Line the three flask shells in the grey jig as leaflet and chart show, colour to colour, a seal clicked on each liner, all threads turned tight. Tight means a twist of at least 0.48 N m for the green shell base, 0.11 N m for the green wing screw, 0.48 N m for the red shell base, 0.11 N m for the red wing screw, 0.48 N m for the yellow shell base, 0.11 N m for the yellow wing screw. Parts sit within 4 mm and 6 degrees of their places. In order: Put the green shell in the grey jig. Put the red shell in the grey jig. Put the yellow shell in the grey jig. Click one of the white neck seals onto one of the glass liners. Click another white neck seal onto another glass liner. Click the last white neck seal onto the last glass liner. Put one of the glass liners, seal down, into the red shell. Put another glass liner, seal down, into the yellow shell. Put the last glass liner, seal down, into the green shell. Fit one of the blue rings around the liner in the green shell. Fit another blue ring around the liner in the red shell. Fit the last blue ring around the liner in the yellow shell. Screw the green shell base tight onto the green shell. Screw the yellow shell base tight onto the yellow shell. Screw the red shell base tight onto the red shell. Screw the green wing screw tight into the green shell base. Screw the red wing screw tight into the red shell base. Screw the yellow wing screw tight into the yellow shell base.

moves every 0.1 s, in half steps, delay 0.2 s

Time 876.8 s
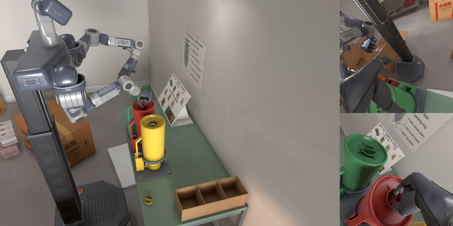C535 R461699557503600503574496567005t509533623i516561625m507544573r490540565l479539558e380674499 L429683617494600505551499586096t515536606i521370607m504369608r487369605l469375584e376616625

Rt508508499i500493498m500500497r500500497l501500498
R499498498m500500497r500500497l500500498
Rt508505500i500496499m500500497r500500497l500500498
R499498498500494500500t508504500i500497500m500500497
R503498498500474500500t508502500i500498500r499501499l500501499
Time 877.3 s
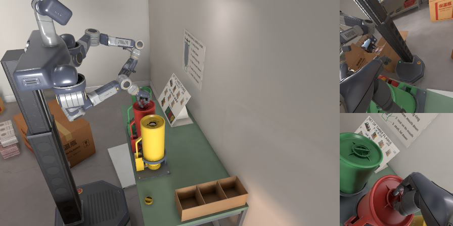C535 R462699557503600502580496560003t508534623i516559625m507544568r491540561l479539555e378672499 L429683617493600505551499586096t515536606i521370607m504369608r487369605l469375584e376616625

R507500496500456500500i500499500m499500500r499502500l500501500
R508500498500440500500t506501500m500500502r499501502l500501502
R507500500502430499500m500500503
R507500500503428501500t502502500m500500504r500500503l500499503e563496523
R507500500501430502500
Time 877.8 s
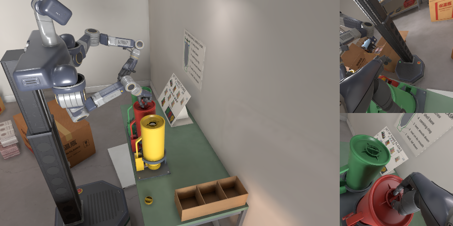C535 R463699557502600503558497581004t513534624i516560625m506544566r490541559l479540554e384674500 L429683617494600505551499586096t515536606i521370607m504369608r487369605l469375584e376616625

R507500500500438500500m500500503r500500502
R505496497502452499500t501498500i500501500l501500501
R502488499503474501500t500497500i499502500r500500502l501500502
R502476499500492500500t499496500i499503500m500500502r500500502
R499456498i499503500r500500502l500500502e508478521
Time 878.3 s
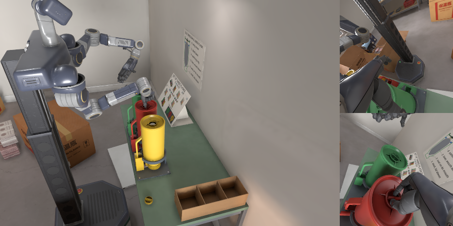C535 R465699558500600504502496600002t515535624i516560625m507544571r490541563l478539557e400673505 L429683617494600505551499586096t515536606i521370607m504369608r487369605l469375584e376616625

R500450496t500498500r500500502e507474524
R498468497m500500501
Rr500499501
hold
hold
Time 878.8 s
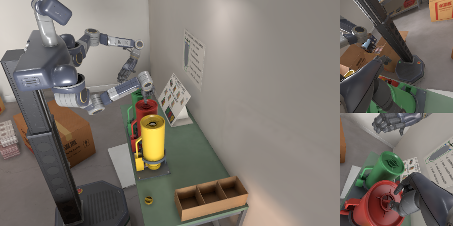C535 R465690558500600504499496600008t515530624i515563625m507544573r490541566l479539559e402669509 L429682617494600505551499586096t515536606i521370607m504369608r487369605l469375584e376616625

R523500484505502497500i500499500
R549500466510506494500t501507498i501493498m500499499r500500499l500500499
R573504447514510492500t500501500i500499500m500499500r500501500l500499500
R588510436515510491500t501508498i501493498m500500499r500500499l500500499
R594516428515510491500t501514495i502486495m500500497r500500497l501500498e553502492
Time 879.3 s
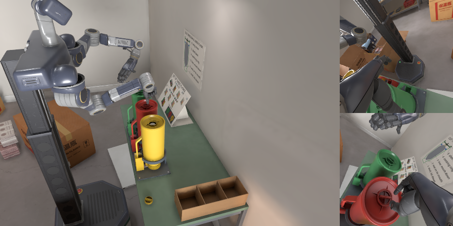C535 R471690555502600508501492600006t515531624i515562625m507544574r490540566l478539559e405669508 L429683617494600505551499586096t515536606i521370607m504369608r487369605l469375584e376616625

R592520424514508492500t500498501i500502501m499500501r500500501l501500501
R583524420513508495500r500500501
R574530414510506497500t499491503l500500502
R559540407508504498500i499504501m500500501e555506472
R544548402507502500500e549508469
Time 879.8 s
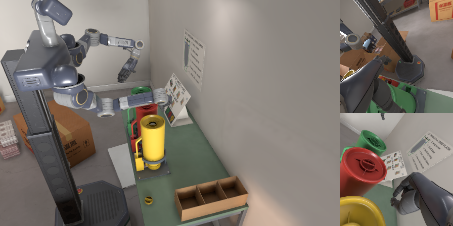C535 R496695537511597520508479597000t516536623i516558625m506543574r490540566l479539559e419671504 L429683617494600505551499586096t515536606i521370607m504369608r487369605l469375584e376616625

R527556400507500503500e543514463
R514562399503500505500e535518458
R501564400501500506500e526520454
R490566401500500507500e519522454
R481568402497500507500e515522454
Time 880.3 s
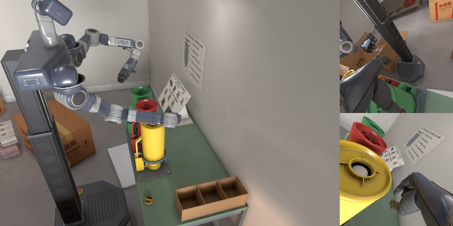C535 R507709511509596526510473596006t515531624i515561626m506543575r490540566l479539560e432675495 L429683617494600505551499586096t515536606i521370607m504369608r487369605l469375584e376616625

R474570406497498507500e510522454
R471570408497500507500e508520455
R467570410495500508500
R462572413492500507500
R459574415492502507500
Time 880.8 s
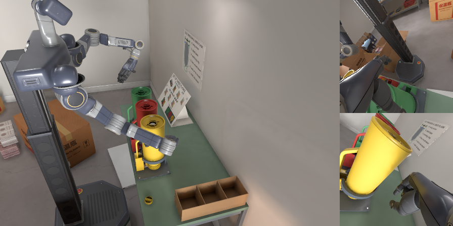C535 R501728485503597525511475596006t515531624i515562626m506543575r490540566l479539560e435681482 L429683617494600505551499586096t515536606i521370607m504369608r487369605l469375584e376616625

R456574419491504505500
R454576423490504503500
R450580427489506502500
R448584433488506500500e484514473
R455590443489508497500e487510478
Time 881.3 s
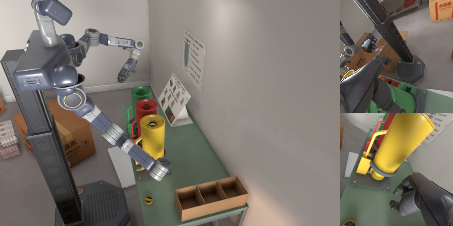C535 R490749462498598518515483597006t515531624i515562626m506543575r490540566l479539560e432686470 L429682617494600505551499586096t515536606i521370607m504369608r487369605l469375584e376616625

R461592458489508497500
R470580474492508498500
R483560487493506497500
R492532495
hold
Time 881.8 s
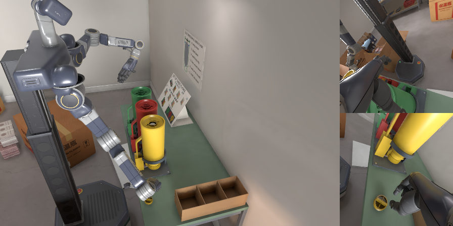C535 R478773448500600509522491597006t515531624i515562626m506543575r490540566l479539560e429690463 L429682617494600505551499586096t515536606i521370607m504369608r487369605l469375584e376616625

hold
hold
hold
hold
R501514497499500498500
R502528496
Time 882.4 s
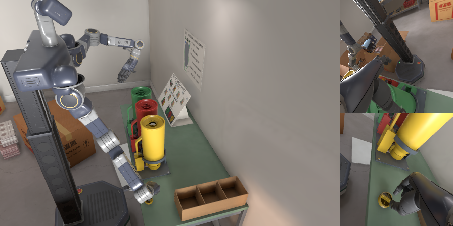C535 R478777448501600507523493597006t515531624i515562626m506543575r490540566l479539560e428690462 L429682617494600505551499586096t515536606i521370607m504369608r487369605l469375584e376616625

R503532498
R502530499
R499518498
hold
hold
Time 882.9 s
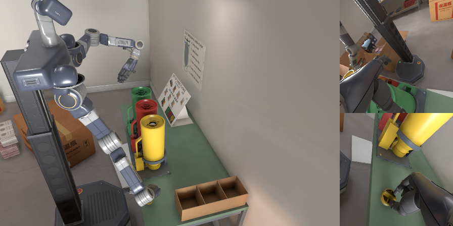C535 R478783448501600507523493597006t515531624i515562626m506543575r490540566l479539560e432689458 L429682617494600505551499586096t515536606i521370607m504369608r487369605l469375584e376616625

Rt500504500i501496500
Rt500505500i501495500
Ri501494500
Rt500505500i500498500
Rt500504500i500500499
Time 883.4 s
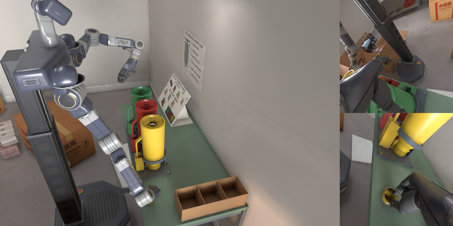C535 R478784447502600506523493597001t515535624i516559626m506543575r490540566l479539560e432689458 L429682617494600505551499586096t515536606i521370607m504369608r487369605l469375584e376616625

Rt500504500
Rt500505500
Rt500501500i500499500
Rt500504498i500494498m500500499r500500499l500500499
Rt500507497i501489497m500500497r500500497l501500497
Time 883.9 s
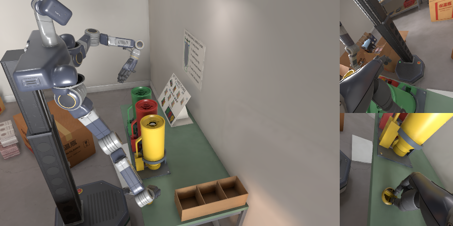C535 R478784447502600506523493597000t515540625i516559625m506543575r490540566l479539560e432689458 L429682617494600505551499586096t515536606i521370607m504369608r487369605l469375584e376616625

Rt501510496i502488496
Ri502490497m500500497r500500497
Rt501511496m500500497r500500497l501500497
Rm500500497
Rm500500497r500500497
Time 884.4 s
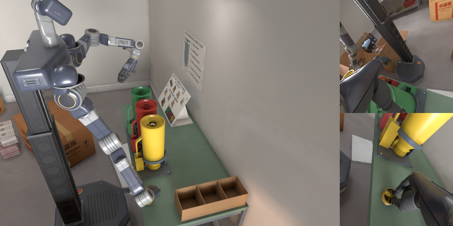C535 R478784448502600507523493597000t515540624i516556625m506544571r490540563l479539557e432689458 L429682617493600505551499586096t515536606i521370607m504369608r487369605l469375584e376616625

Rm500500497r500500497l500500498
hold
Ri501490496m500500497r500501497l500501498
R498500501
Rm500500497l500501499
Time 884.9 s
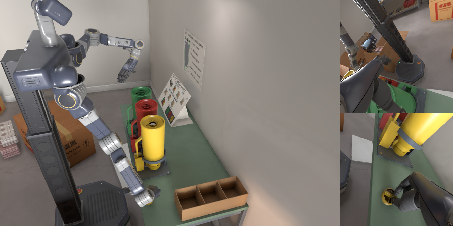C535 R478784448502600507523493597000t515541624i517556625m506544567r490540559l479539553e432689458 L429682617493600505551499586096t515536606i521370607m504369608r487369605l469375584e376616625

hold
Rt502510497m500501498r499501499l500501499
hold
R499480498499498498500t502513495i502487495r500502499l500501499
R496448498t502514495
R489426502496494498500i502486495r500502499e455510541
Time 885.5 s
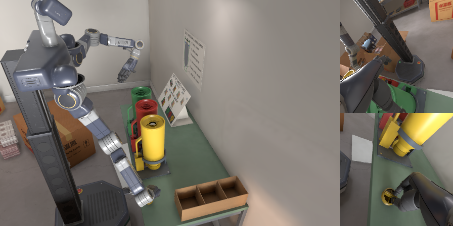C535 R478784448502600506523493597000t515540624i516556625m506545563r490541556l478541551e432689458 L429682617493600505551499586096t515536606i521370607m504369608r487369605l469375584e376616625

R482420506493490497500
R485438506493490497500
R492472502
R497494499
hold
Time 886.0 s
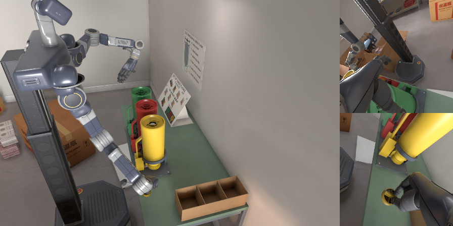C535 R476767449504600502516498599000t515541624i516556625m506545563r490543556l478542551e420692466 L429683617494600505551499586096t515536606i521370607m504369608r487369605l469375584e376616625

hold
R497496499 L499494498
R497482499e503482501 L497482499e503484501
R499466498e505464501 L496466498e503466501
R499454498e503456501 L498452497e502456499
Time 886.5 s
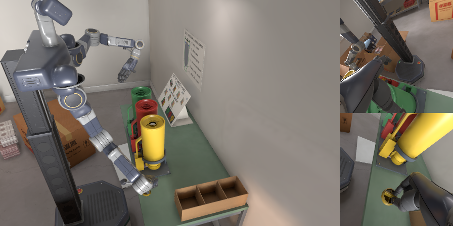C535 R476766449504600502516497599000t515541624i516556625m506545563r490543556l478542551e419692466 L429682617493600505551499586096t515536606i521370607m504369608r487369605l469375584e376616625

R499448498e498458501 L498446497e502456499
R499450498e500458500 L499450498e503458501
R497456499e502458499 L499456498e504458500
R497464499e504458500 L499462498e504460500
R500478500e509462499 L499476498e504470500
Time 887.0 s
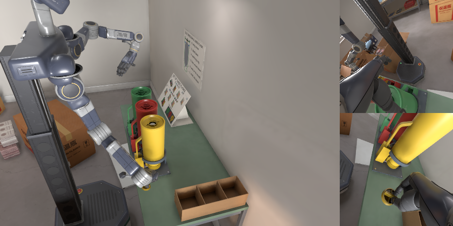C535 R476753448504600502516497599000t515541624i516556625m506545563r490543556l478542551e419681466 L429669617493600505551499586096t515536606i521370607m504369608r487369605l469375584e376605625

hold
R499498498
hold
hold
hold
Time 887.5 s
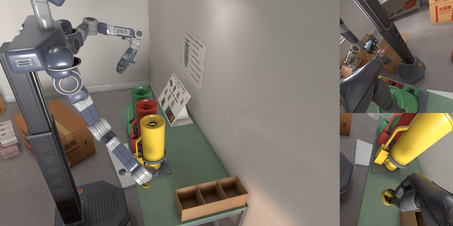C535 R476749449504600502516497599000t515541624i516556625m506545563r490543556l478542551e420674466 L429665617494600505551499586096t515536606i521370607m504369608r487369605l469375584e376599625

R487472510499492498500
R476442522495482496500
R471414534494474494500
R471398545499474494500
R478392553501478495500
R482394560504484495500
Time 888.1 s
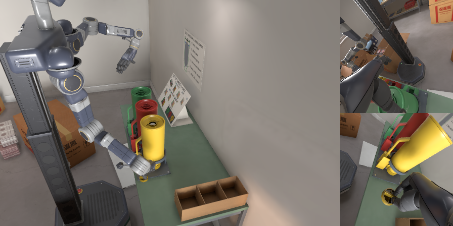C535 R472738453506600499504500600000t515541624i516556625m506545563r490543556l478542551e408676464 L429665617493600505551499586096t515536606i521370607m504369608r487369605l469375584e376599625

R487398568507490496500
R490402573510492497500
R496406579510494497500
R499410584509496495500
R503416587506494494500t503514494
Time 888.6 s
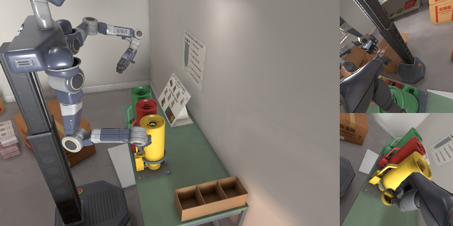C535 R469710470511599504490497599000t515541624i516556625m506545563r490543556l478542551e397677450 L429665617493600505551499586096t515536606i521370607m504369608r487369605l469375584e376599625

R510424587506492494500
R522436592504492495500
R529450595502488496500
R534466592500484496500
R537484582498482497500
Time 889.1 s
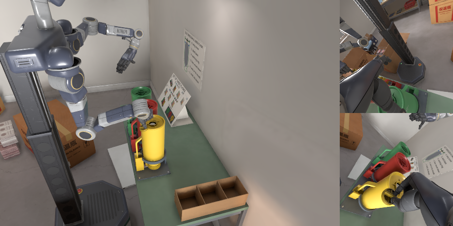C535 R472688495516598510484493598000t515541624i516556625m506545563r490543556l478542551e406675470 L429665617494600505551499586096t515536606i521370607m504369608r487369605l469375584e376599625

R534508561497482495500
R524526537499482494500
R512522516500490496500
hold
hold
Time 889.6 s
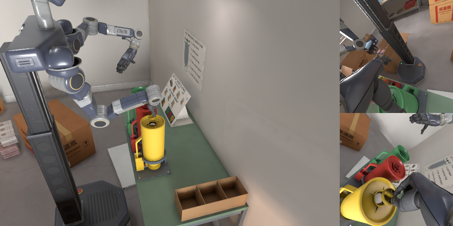C535 R481687515518598510467496594000t515541624i516556625m506545563r490543556l478542551e417669483 L429665617493600505551499586096t515536606i521370607m504369608r487369605l469375584e376599625

L498498497
hold
hold
R501518495507498500500
R504534491514498503500
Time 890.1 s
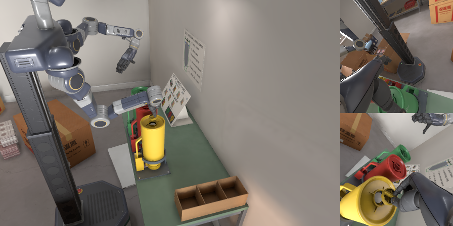C535 R482688516518598510466496594000t515541624i516556625m506545563r490543556l478542551e417669483 L429665617494600505551499586096t515536606i521370607m504369608r487369605l469375584e376598625

R502532492
R500520496
R493510497
R491504496
R491500496
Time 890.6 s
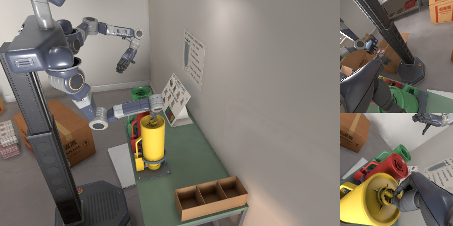C535 R482694515517597516466490593000t515541624i516556625m506545563r490543556l478542551e416671480 L429665617494600505551499586096t515536606i521370607m504369608r487369605l469375584e376599625

R492500495
R497502495498500508500
R502506496494500517500
R505508501493500523500
R505508501492500521500t503513496i503485494
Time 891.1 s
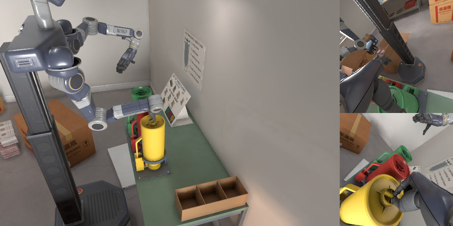C535 R481695515513598515466490594000t515541624i516556625m506545563r490543556l478542551e415671480 L429665617494600505551499586096t515536606i521370607m504369608r487369605l469375584e376599625

R504508500493500516500
R503510498497500511500
Re509492511
hold
hold
